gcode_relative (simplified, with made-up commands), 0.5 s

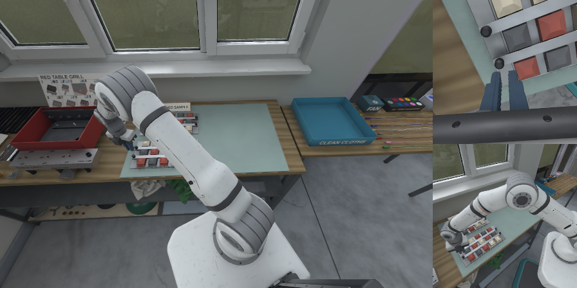R 636 261 110, 0 0 -100, -63 -77 0, 9. Base. Head -27 52. Camera -10 116 793, 55 -28 -79, -46 -89 0

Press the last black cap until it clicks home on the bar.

G91 G1 X-21.5 Y-46.4 Z58.7 A0.1 B0.2 C0.0 S76.2
